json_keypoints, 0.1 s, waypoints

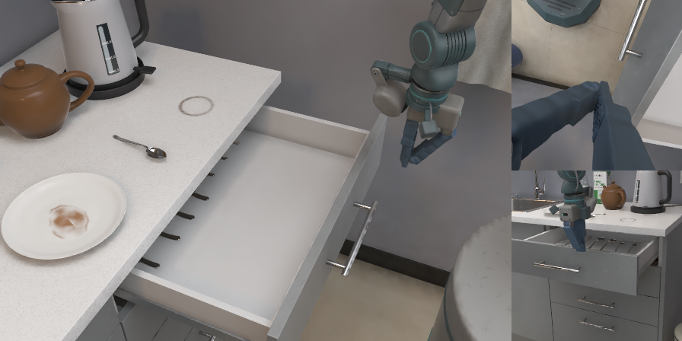R 307 286 908, 4 5 -100, 1 100 5, 0. Camera -526 200 1573, 68 33 -66, 42 -91 -2
{"arm": {"points": [301.4, 280.8, 1027.6, 306.6, 276.4, 907.4, 306.7, 296.3, 908.3]}}

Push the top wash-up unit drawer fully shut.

{"arm": {"points": [265.4, 268.8, 985.3, 272.2, 265.9, 865.1, 272.3, 285.9, 866.3]}}
